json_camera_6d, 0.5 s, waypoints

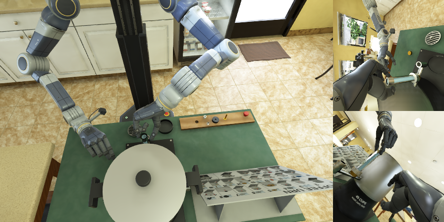R -208 171 648, 48 87 11, 52 -18 -83, 30, tips 15 15 124, 15 78 125, 7 44 74, -10 40 66, -21 39 59. L -74 86 600, -10 93 34, 97 17 -15, 17, tips 15 -24 124, 15 -70 125, 6 -43 73, -10 -40 65, -21 -38 58. Base. Camera 807, -2 -59 -81
{"right": {"position": [-0.208, 0.171, 0.648], "rotation": [0.701, -0.464, 0.541, 0.522, -0.182, -0.833], "gripper": 0.030, "thumb": [0.015, 0.015, 0.124], "index": [0.015, 0.078, 0.125], "middle": [0.007, 0.044, 0.074], "ring": [-0.010, 0.040, 0.066], "little": [-0.021, 0.039, 0.059]}, "left": {"position": [-0.074, 0.086, 0.600], "rotation": [0.201, -0.317, 0.927, 0.974, 0.166, -0.154], "gripper": 0.017, "thumb": [0.015, -0.024, 0.124], "index": [0.015, -0.070, 0.125], "middle": [0.006, -0.043, 0.073], "ring": [-0.010, -0.040, 0.065], "little": [-0.021, -0.038, 0.058]}, "base": [0.000, 0.000, 0.000]}

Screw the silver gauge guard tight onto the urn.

{"right": {"position": [-0.209, 0.172, 0.648], "rotation": [0.702, -0.464, 0.540, 0.522, -0.181, -0.834], "gripper": 0.030, "thumb": [0.015, 0.016, 0.124], "index": [0.015, 0.077, 0.125], "middle": [0.007, 0.044, 0.074], "ring": [-0.010, 0.040, 0.066], "little": [-0.021, 0.039, 0.058]}, "left": {"position": [-0.078, 0.086, 0.599], "rotation": [-0.437, -0.218, 0.873, 0.838, -0.450, 0.308], "gripper": 0.017, "thumb": [0.014, -0.025, 0.124], "index": [0.015, -0.069, 0.125], "middle": [0.006, -0.044, 0.074], "ring": [-0.010, -0.040, 0.065], "little": [-0.021, -0.039, 0.060]}, "base": [0.000, 0.000, 0.000]}
